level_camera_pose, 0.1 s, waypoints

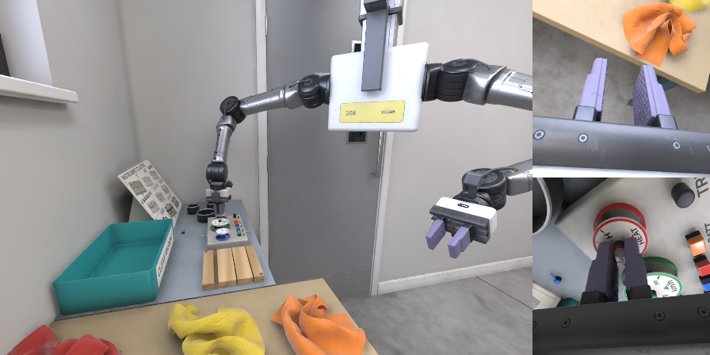R -207 371 987, -1 100 0, 99 1 -14, 11. L 347 238 437, -75 50 -43, -50 0 87, 29. Base. Camera 1292, 0 22 98, 100 1 0
R448593497499600500599501486011 L587559359425550457450500587029 B500500500

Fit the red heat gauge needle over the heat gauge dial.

R450596497499600500599501486000 L587559359425550456450500586029
